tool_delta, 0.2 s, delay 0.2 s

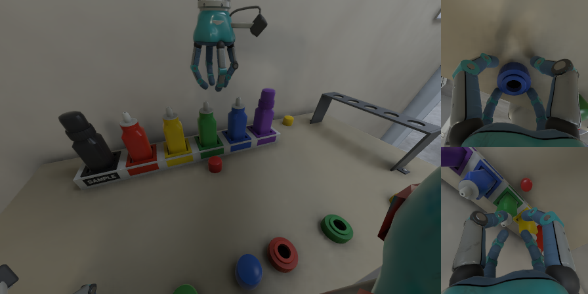R -13 96 371, -1 100 1, -94 -1 -35, 33, tips 0 -23 123, 23 0 123, 0 23 123, -23 0 123. L -179 321 -20, -1 100 -1, -9 1 100, 64, tips 0 39 123, 39 0 123, 0 -39 123, -39 0 123. Base. Head -36 38. Camera 340, 0 62 79, 100 0 0

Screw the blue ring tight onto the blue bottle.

R500500500500500500499i500500500m500500500r500500499 L500500500500500500469t500488500i487500499m500513499r513500499 E500499
